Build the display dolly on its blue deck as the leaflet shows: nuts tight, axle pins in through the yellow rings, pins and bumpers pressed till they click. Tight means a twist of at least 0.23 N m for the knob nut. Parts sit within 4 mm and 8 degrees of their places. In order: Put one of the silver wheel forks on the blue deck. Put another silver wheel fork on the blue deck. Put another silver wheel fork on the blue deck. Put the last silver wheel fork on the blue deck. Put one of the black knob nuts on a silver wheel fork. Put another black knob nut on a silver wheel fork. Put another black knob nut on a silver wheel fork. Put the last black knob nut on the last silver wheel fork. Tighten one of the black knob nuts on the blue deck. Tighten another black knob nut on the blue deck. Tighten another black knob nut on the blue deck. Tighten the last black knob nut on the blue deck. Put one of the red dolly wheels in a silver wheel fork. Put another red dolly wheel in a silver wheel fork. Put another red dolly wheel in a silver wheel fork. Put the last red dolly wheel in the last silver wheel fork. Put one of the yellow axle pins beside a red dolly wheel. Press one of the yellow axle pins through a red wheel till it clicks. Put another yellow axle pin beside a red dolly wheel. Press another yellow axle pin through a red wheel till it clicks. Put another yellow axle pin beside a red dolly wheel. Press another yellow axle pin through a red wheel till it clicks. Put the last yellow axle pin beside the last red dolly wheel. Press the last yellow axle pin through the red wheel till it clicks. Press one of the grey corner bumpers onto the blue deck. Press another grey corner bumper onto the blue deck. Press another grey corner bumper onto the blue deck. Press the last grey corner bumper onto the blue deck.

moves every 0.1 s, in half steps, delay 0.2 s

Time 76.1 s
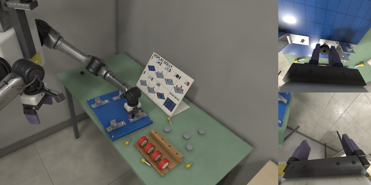C539 R411646394500600500488500401094e364625332 L498748492500600500585500553027e436688543

L500508500
hold
hold
L500502500500500500510
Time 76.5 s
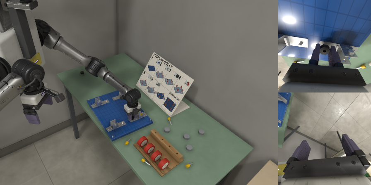C539 R411646394500600500488500401094e364625332 L498751492500600500585500553027e435689542

L500502500500500500509
hold
hold
hold
hold
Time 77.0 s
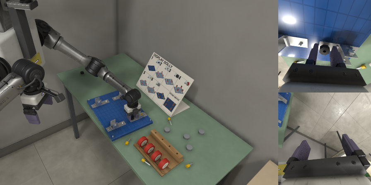C539 R411646394500600500488500401094e364625332 L498751492500600500585500553036e435689542

L500490500
L500472502e508490517
L493458523500494500509
L480448560500486500500
L465458592500480500500
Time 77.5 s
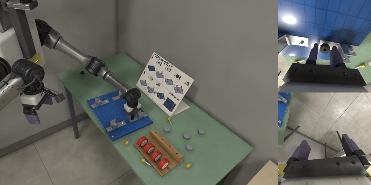C539 R411646394500600500488500401094e364625332 L498747492500600500585500553036e436688546

L458476613500476500500
L455490621500474502500
L454498625500472502500
L454500625500472502500
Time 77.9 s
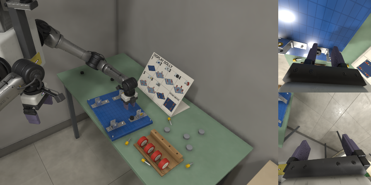C539 R412646394500600500488500401094e364625332 L492740509501600500577499564045e431690564

L452502625500472500500
L453502623500472500500
L455502623500472500500
L455500623500474500500
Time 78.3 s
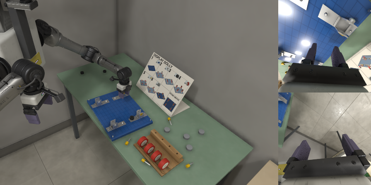C539 R411646394500600500488500401094e364625332 L482739536501600500562500578045e418690587

L455500623500474502500e436456584
L455500623500472502500
L457500623500472500500
L453502623500474500500
